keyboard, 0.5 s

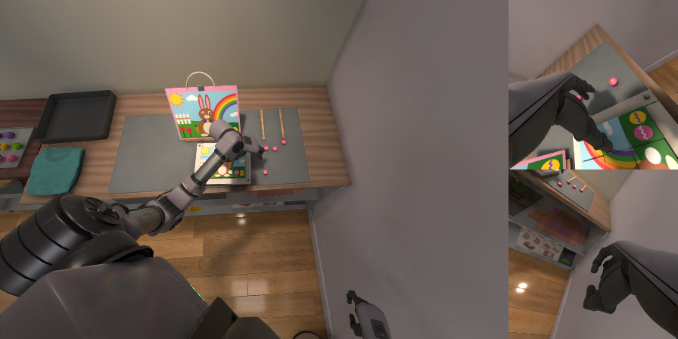R 314 733 -199, 0 100 1, 17 -1 99, 13, tips 16 27 109, 23 66 109, 5 44 74, -11 40 66, -27 38 59. L -26 755 353, -12 99 1, -98 -11 -16, 94, tips 15 9 124, 26 -104 125, 5 -96 126, -11 -40 66, -27 -38 59. Base. Head 41 69. Camera 828, 0 93 36, 100 0 0

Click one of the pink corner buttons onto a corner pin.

L> d13 r3 s6 q1 l1 x8 thumb 0 -9 1 index -1 7 1 middle 0 7 0
